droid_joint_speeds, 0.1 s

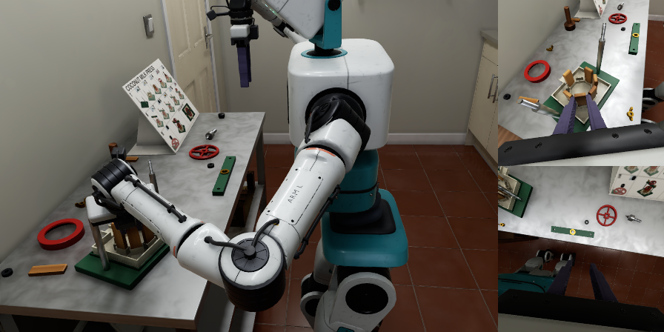R joints 120 64 -77 123 125 -114 69, 295 -265 303, 0 0 -100, 0 -100 0, 43. L joints 49 64 -45 106 94 -67 -31, 502 223 111, 29 -55 -78, -89 -46 -1, 25. Torso joints 384. Base. Camera 91 927 641, 16 -87 -46, -99 -14 -7

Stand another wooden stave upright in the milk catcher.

[0.00, 0.00, 0.00, 0.00, 0.00, 0.00, 0.00, 0.66, -0.06, 0.00, -0.01, -0.04, -0.01, 0.05, -0.06, 0.88, 0.000, 0.000, 0.000, 0.00]
